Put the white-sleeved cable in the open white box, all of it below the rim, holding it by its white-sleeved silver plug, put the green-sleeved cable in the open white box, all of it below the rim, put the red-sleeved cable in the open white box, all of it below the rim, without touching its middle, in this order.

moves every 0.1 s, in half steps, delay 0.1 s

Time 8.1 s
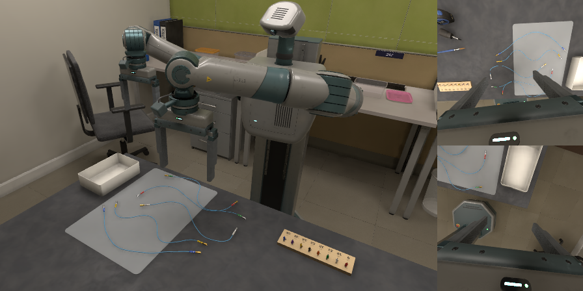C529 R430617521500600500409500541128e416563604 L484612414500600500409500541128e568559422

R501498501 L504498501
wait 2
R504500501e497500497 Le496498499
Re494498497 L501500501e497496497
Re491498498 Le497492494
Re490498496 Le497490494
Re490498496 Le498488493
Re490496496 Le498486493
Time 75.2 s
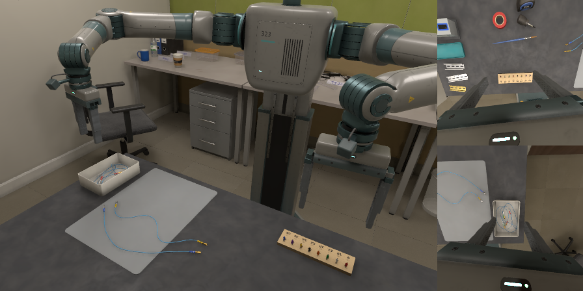C529 R399620472500600500423500564080e401541557 L568612377500600500409500541128e648535408

hold
hold
hold
hold
hold
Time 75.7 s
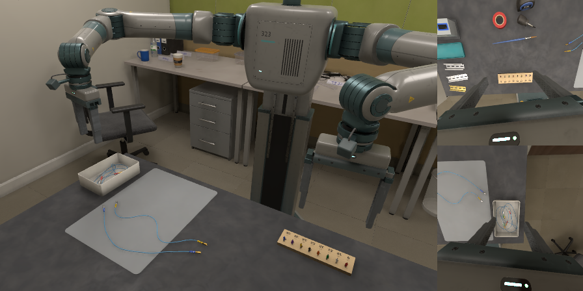C529 R399620472500600500423500564080e401541557 L568612377500600500409500541128e648535408

hold
hold
hold
hold
hold
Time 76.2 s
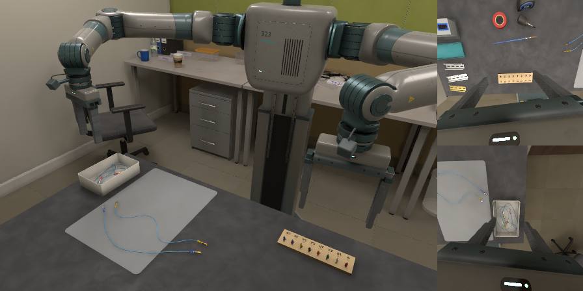C529 R399620472500600500423500564080e401541557 L568612377500600500409500541128e648535408

hold
hold
hold
hold
hold
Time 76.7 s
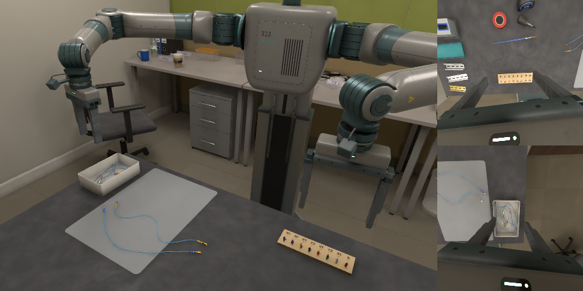C529 R399620472500600500423500564080e401541557 L568612377500600500409500541128e648535408

hold
hold
hold
hold
hold
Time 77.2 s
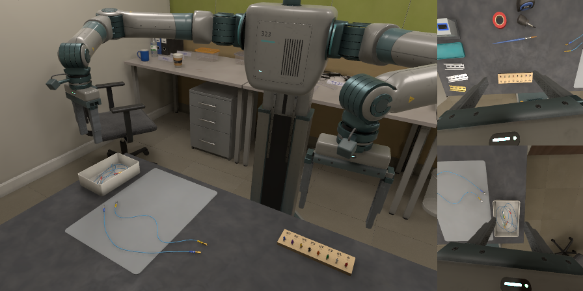C529 R399620472500600500423500564080e401541557 L568612377500600500409500541128e648535408

hold
hold
hold
hold
hold
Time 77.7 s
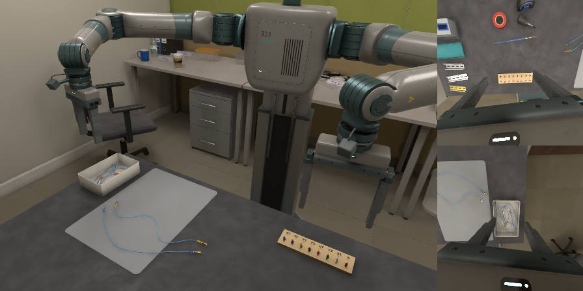C529 R399620472500600500423500564080e401541557 L568612377500600500409500541128e648535408

hold
hold
hold
hold
hold
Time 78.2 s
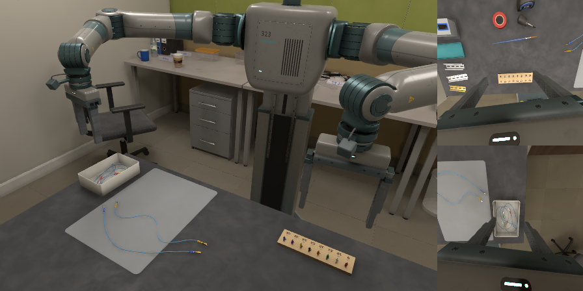C529 R399620472500600500423500564080e401541557 L568612377500600500409500541128e648535408

hold
hold
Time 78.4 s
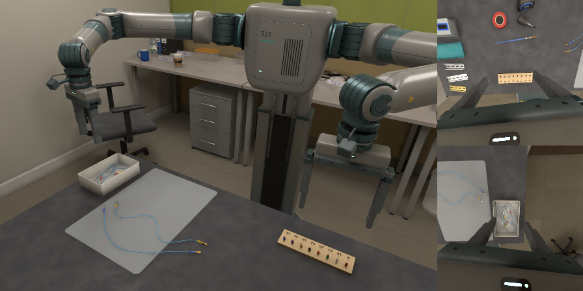C529 R399620472500600500423500564080e401541557 L568612377500600500409500541128e648535408

hold
hold
hold
hold
hold
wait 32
done
